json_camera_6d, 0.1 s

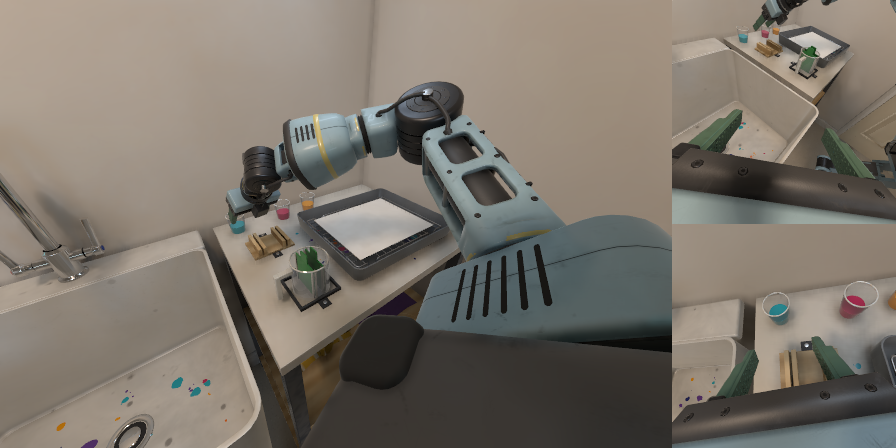R -239 -28 612, -45 37 81, 74 -36 58, 74. L -308 203 130, 34 1 94, 92 19 -34, 110. Base. Head -58 32. Camera 406, 0 -85 -52
{"right": {"position": [-0.239, -0.028, 0.612], "rotation": [-0.504, -0.856, 0.116, 0.737, -0.356, 0.575], "gripper": 0.074}, "left": {"position": [-0.308, 0.203, 0.130], "rotation": [0.185, -0.981, -0.060, 0.921, 0.195, -0.337], "gripper": 0.110}, "base": [0.000, 0.000, 0.000], "head": [-1.005, 0.552]}

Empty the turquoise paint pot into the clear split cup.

{"right": {"position": [-0.270, -0.031, 0.645], "rotation": [-0.476, -0.878, 0.050, 0.725, -0.360, 0.587], "gripper": 0.074}, "left": {"position": [-0.308, 0.203, 0.130], "rotation": [0.185, -0.981, -0.061, 0.921, 0.194, -0.337], "gripper": 0.110}, "base": [0.000, 0.000, 0.000], "head": [-1.003, 0.553]}
